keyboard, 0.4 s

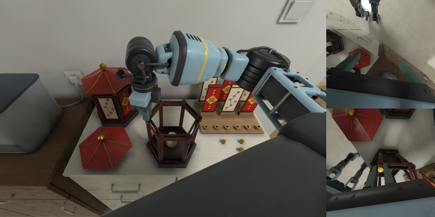R -54 364 327, -1 100 1, 26 -1 97, 17. L -300 208 50, 0 100 0, -92 0 -39, 110. Base. Head -23 46. Camera 579, 0 72 70, 100 0 0

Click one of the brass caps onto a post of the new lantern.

R> d1 r7 z17
